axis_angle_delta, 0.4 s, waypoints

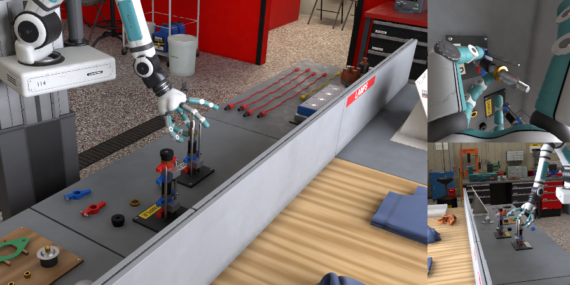R 449 308 989, 46 35 -82, 78 -60 18, 128, tips 0 -52 144, 108 -35 132, 61 84 136, -36 49 140, -16 -5 147. Camera 1576 -612 1670, -66 60 -44, 65 75 5

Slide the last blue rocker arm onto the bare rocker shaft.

position: -0.6 0.1 -1.6; rotation: 0.19 -0.39 -0.90 23.8; gripper: 12.8; index: 0.0 0.0 0.0; middle: 0.0 0.1 -0.1; ring: 0.0 0.0 0.0; little: 0.0 0.0 0.0
